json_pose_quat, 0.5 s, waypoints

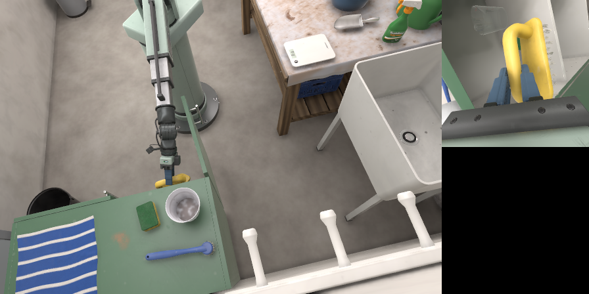R 544 -649 267, 32 -66 -68, -36 58 -73, 22. Camera 1011 -761 1346, -30 30 -90, 84 54 -10
{"arm": {"position": [0.544, -0.649, 0.267], "rotation": [0.076, -0.237, 0.885, -0.394], "gripper": 0.022}}

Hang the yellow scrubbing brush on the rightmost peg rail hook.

{"arm": {"position": [0.569, -0.623, 0.453], "rotation": [-0.095, -0.345, 0.858, -0.369], "gripper": 0.000}}
